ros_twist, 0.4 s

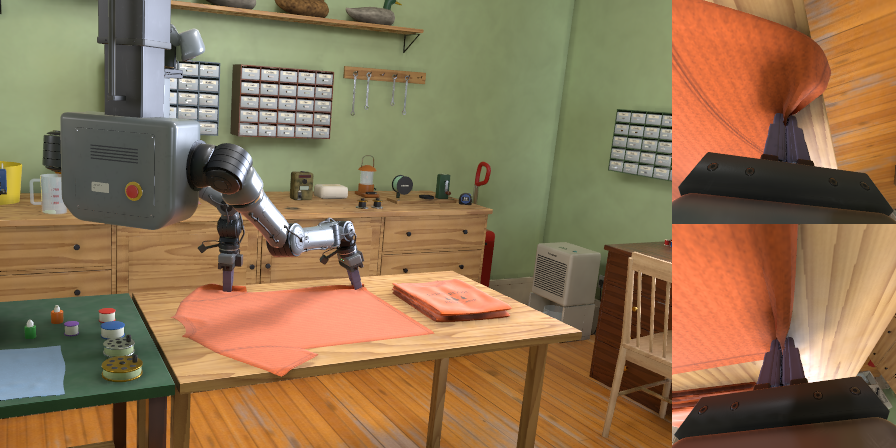R 684 -453 18, 23 -26 -94, 75 66 0, 7. L 454 -68 14, 0 -1 -100, 98 20 0, 6. Base. Camera -1517 -968 692, 94 26 -20, 28 -96 7

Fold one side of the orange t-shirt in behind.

right_twist: {linear: {x: 0.001, y: 0.000, z: 0.008}, angular: {x: 0.00, y: 0.01, z: 0.00}}
right_gripper: {position: 0.008}
left_twist: {linear: {x: 0.000, y: 0.000, z: 0.019}, angular: {x: -0.02, y: -0.02, z: 0.04}}
left_gripper: {position: 0.007}
cmd_vel: {linear: {x: 0.000, y: 0.000}, angular: {z: 0.000}}
